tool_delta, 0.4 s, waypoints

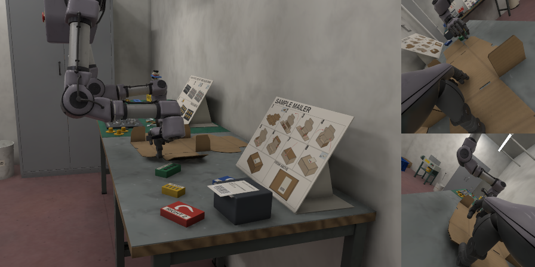R -168 382 1344, -18 89 43, -34 -46 82, 37, tips 15 10 113, 24 80 112, 5 44 75, -11 40 66, -27 38 60. L -173 404 1645, 2 100 -3, -37 3 93, 96, tips 15 11 123, 26 -106 124, 5 -105 126, -16 -107 122, -39 -101 104. Base. Camera 420, 1 23 97, 100 -3 0

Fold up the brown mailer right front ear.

R501564495496500500492t501509498i500500500m500500500r500500500l500500500 L504503511496502499500t500496501i500500500m500502501r500501500l500499500 B500500500
